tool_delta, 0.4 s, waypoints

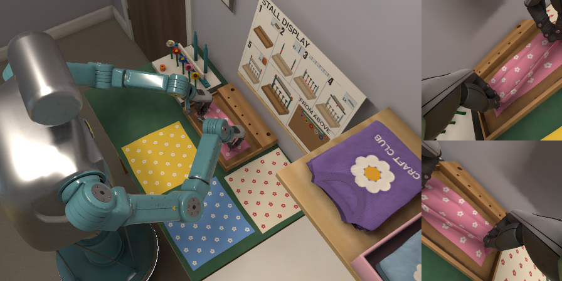R 98 1341 774, -8 100 -5, 85 9 52, 0, tips 14 43 125, 22 48 125, 6 51 125. L -16 1351 927, -8 100 -5, -85 -9 -52, 0, tips 14 -40 125, 22 -50 126, 5 -50 126. Base. Camera 1399, 1 86 51, 100 -2 0

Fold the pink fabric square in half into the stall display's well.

R499498480493500500500t506537480i496477488m499488493 L501495474506499500500t506463480i496526486m500513493
